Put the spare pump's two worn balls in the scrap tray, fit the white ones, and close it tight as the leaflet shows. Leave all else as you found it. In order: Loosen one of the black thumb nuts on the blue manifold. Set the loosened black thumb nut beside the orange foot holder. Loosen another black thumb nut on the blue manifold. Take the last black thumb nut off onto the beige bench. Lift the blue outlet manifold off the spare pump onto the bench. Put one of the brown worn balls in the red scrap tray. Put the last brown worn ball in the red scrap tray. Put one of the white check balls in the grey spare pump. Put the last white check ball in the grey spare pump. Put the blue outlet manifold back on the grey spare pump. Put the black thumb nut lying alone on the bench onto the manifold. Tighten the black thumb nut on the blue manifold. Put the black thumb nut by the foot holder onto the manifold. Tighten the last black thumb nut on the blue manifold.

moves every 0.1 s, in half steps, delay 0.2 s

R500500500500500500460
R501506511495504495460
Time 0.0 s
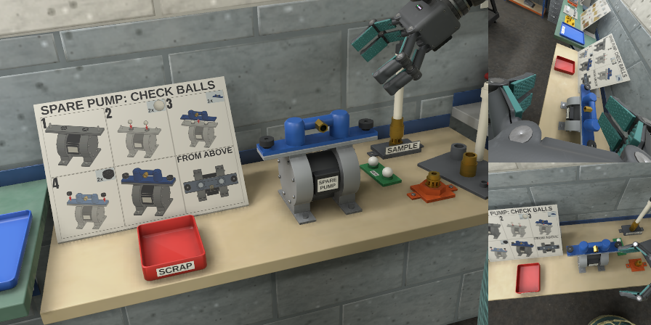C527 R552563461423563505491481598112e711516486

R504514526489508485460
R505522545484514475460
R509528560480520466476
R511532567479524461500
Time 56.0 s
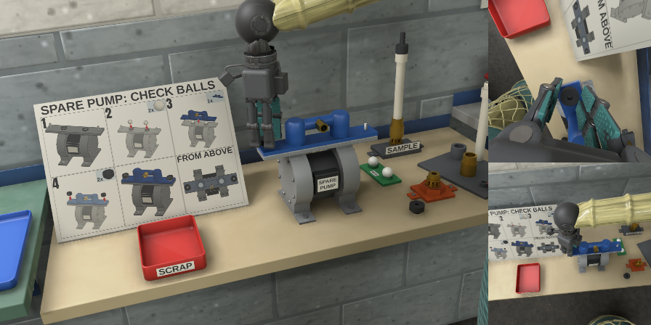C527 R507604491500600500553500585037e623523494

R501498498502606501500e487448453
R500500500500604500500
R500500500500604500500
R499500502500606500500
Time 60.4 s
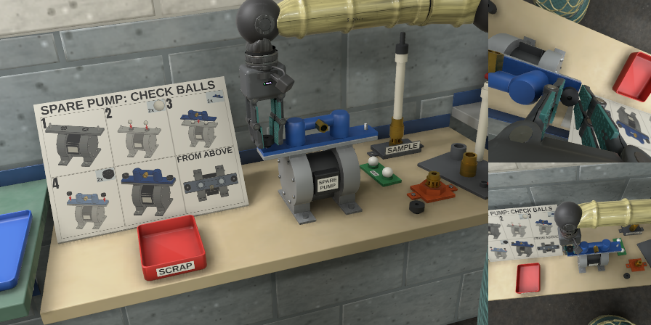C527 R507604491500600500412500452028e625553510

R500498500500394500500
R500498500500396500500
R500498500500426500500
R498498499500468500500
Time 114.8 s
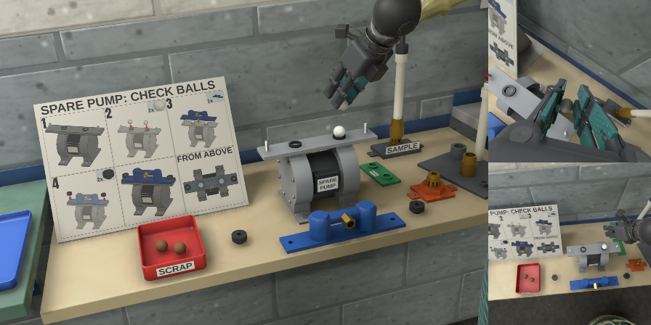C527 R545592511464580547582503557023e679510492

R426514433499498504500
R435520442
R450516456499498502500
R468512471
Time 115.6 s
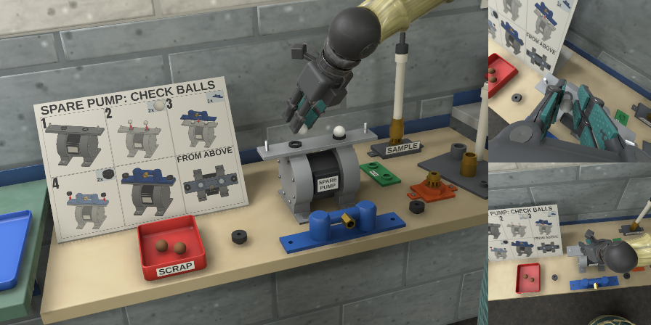C527 R524596492462580546581506558023e655507489

hold
R491512512e491514512
R482522522
R482528522
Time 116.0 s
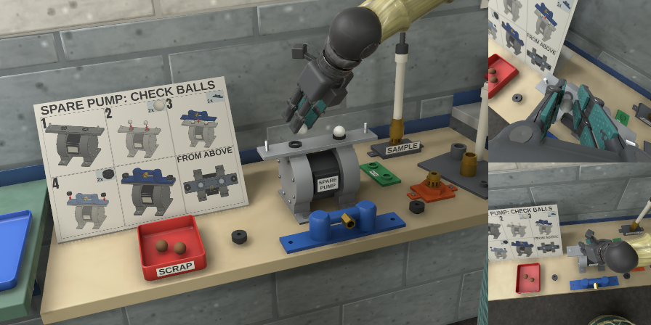C527 R523596493461580546581506558023e654508490

R489522512
R497520503
R499518502500500500516
R499512502
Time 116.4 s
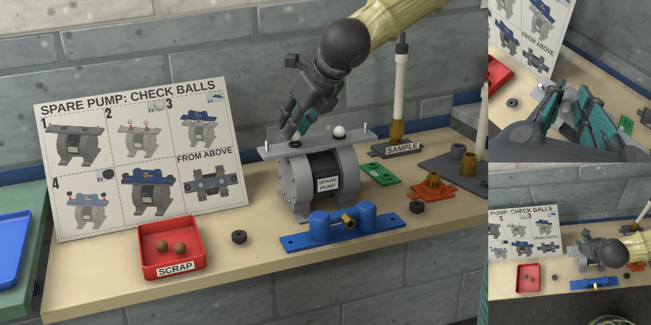C527 R521602496461580546582506558023e651511492

hold
hold
hold
hold
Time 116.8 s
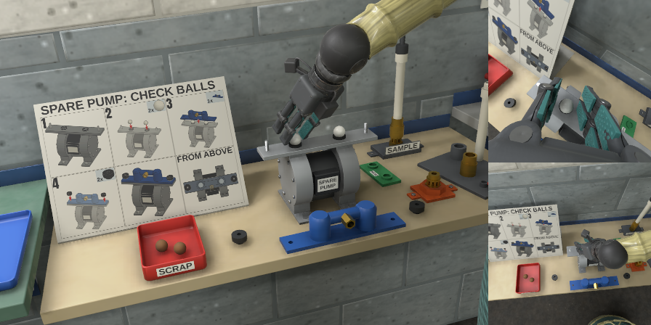C527 R521603497461580546581506558039e651512493

R501476498
R502454492501496498524
R510458476501488490500
R519476458499478479500
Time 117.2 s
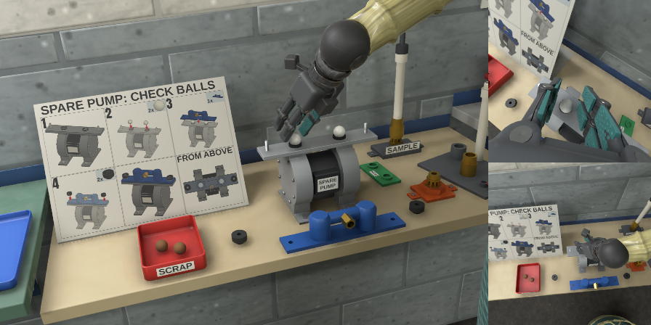C527 R521599496461580545581506559041e652510492

R528494441497470470500
R535504431496462468500
R538512427494458467500
R538516427494458467500
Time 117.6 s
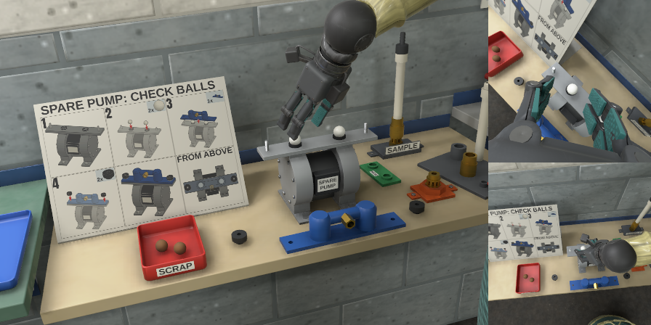C527 R527596484469587537566492575063e654507490

R535528431492456469500
R531538438491456471500
R529554454489456472500
R525568467486454474500
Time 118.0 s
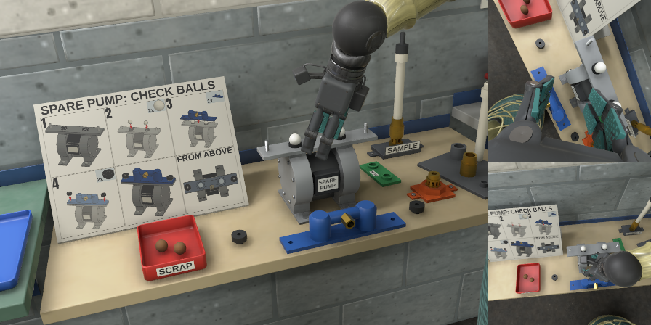C527 R534602469479595524536484592063e654511492

R520576478486454476500e481572551
R521576485485454478500
R519572490487456480500
R517566492486462484500
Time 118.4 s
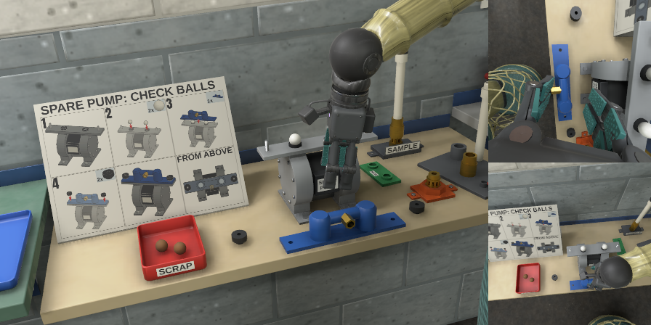C527 R539617464491599510500490600063e649524502

R512550493488472489500
R509532496493482494500
R504514499497490497500
R500504500
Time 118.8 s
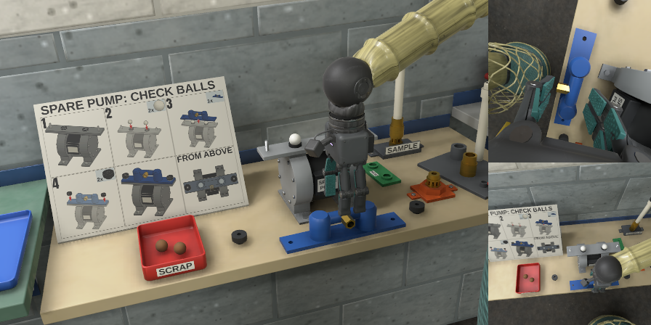C527 R542629463499600501477499597063e647535508

hold
hold
hold
R500522500
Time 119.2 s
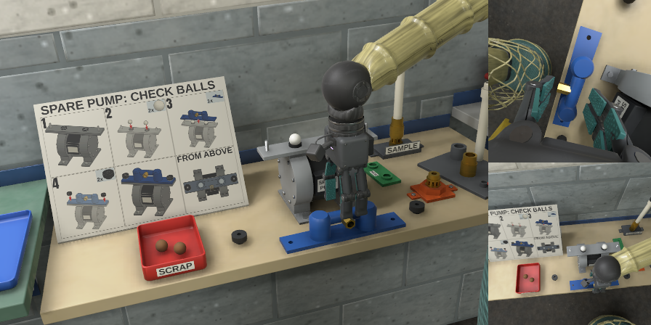C527 R542629463500600500475500597063e647536508

R500544500500498500500
R500548500
R500536500
R501520498500500500500
